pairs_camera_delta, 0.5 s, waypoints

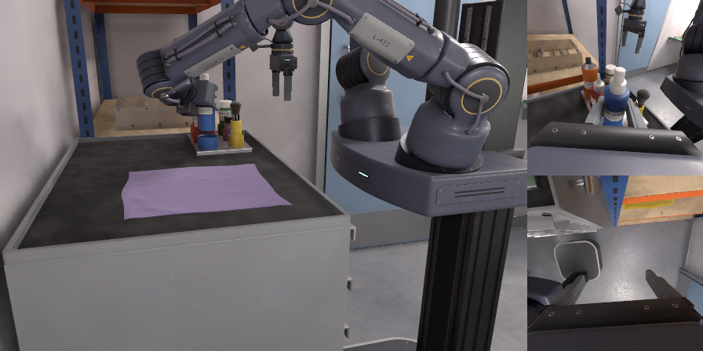R 55 -252 1386, 0 96 29, -26 -28 92, 110. L -131 -162 1024, 27 10 96, 96 8 -28, 37. Base. Camera 1216, 0 -96 -29

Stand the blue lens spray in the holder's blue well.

R: position x=+0 y=+0 z=+0 rotation rx=+0.1 ry=+0.0 rz=+0.1 | L: position x=-1 y=+17 z=+6 rotation rx=+0.0 ry=+0.0 rz=+0.1 grip=-8 | base forward=+0 left=+0 turn_left=+0.0
